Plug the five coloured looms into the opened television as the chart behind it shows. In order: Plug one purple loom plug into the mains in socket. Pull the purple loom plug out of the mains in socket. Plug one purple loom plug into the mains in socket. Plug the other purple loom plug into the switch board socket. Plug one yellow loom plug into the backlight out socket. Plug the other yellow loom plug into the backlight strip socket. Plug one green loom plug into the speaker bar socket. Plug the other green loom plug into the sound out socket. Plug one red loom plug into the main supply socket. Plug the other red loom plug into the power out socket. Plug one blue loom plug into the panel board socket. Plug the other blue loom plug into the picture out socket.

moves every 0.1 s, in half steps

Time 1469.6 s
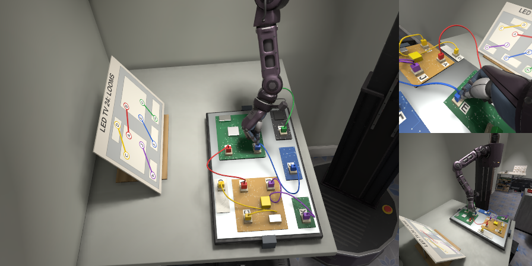C551 R532735429523591466406512469000t508537605i515539604m505539553r492536547l482535543e544637488

hold
R503506503
R501508502
hold
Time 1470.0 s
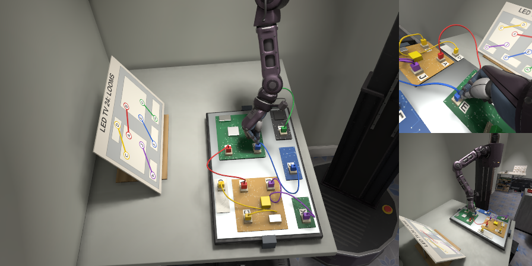C551 R532736429522591466406512469000t508537605i515538604m505539553r492536547l482535543e544637488

hold
hold
hold
hold
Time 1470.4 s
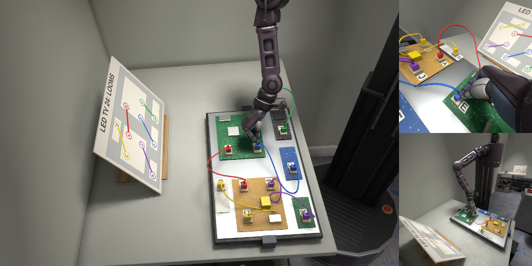C551 R532736430522591466406512469000t507537605i515538604m505539553r492536547l482535543e544637488

hold
R504508499
R504510499
R502512499
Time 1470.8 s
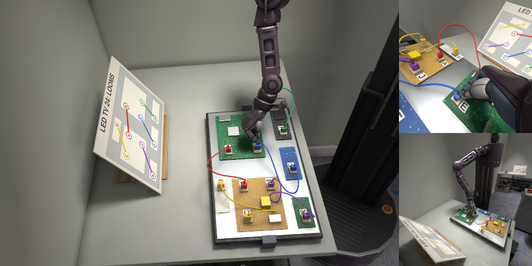C551 R532736430522591466406512469000t507537605i515537603m505539553r492536547l482535543e544638488

R502512499
hold
R503512497
R503512497
